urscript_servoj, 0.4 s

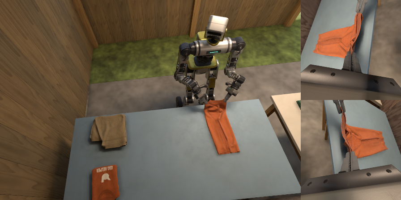R joints 4 7 -8 127 -146 86 -79, 427 -90 94, 51 54 -66, 80 -1 61, 3. L joints 4 2 -8 126 -149 88 -83, 427 76 94, 51 -55 -66, -79 0 -61, 3. Torso joints 407. Base. Camera 1153 -541 1426, -52 -1 -85, 9 99 -6
servoj([0.0689, 0.1296, -0.1462, 2.2091, -2.5518, 1.4966, -1.3742]) # right
rq_move(248) # right
servoj([0.0668, 0.0333, -0.1361, 2.1960, -2.6079, 1.5325, -1.4427]) # left
rq_move(248) # left
set_torso([0.407])
set_base([0.000, 0.000, 0.0000])

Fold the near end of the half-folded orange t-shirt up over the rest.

servoj([0.3593, 0.1623, -0.1802, 2.0231, -2.4162, 1.7535, -1.1602]) # right
rq_move(255) # right
servoj([0.3608, 0.0870, -0.1739, 2.0084, -2.4763, 1.7770, -1.1979]) # left
rq_move(255) # left
